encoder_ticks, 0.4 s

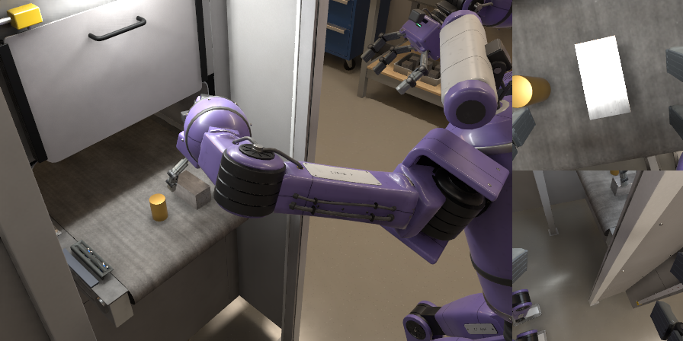R joints -16 106 85 141 -54 54 8, 370 -86 310, 33 66 -68, 87 -48 -4, 128. L joints -47 129 70 101 -88 57 43, 639 303 95, 37 -1 -93, -1 -100 1, 128. Torso joints 404. Camera -137 889 904, 53 -56 -64, -73 -69 -1
1861,3257,3012,3647,1430,2662,2141,128,1518,3515,2846,3192,1046,2696,2537,128,404

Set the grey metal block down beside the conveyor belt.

1860,3257,3011,3647,1431,2661,2139,128,1511,3539,2835,3185,1029,2679,2560,128,404
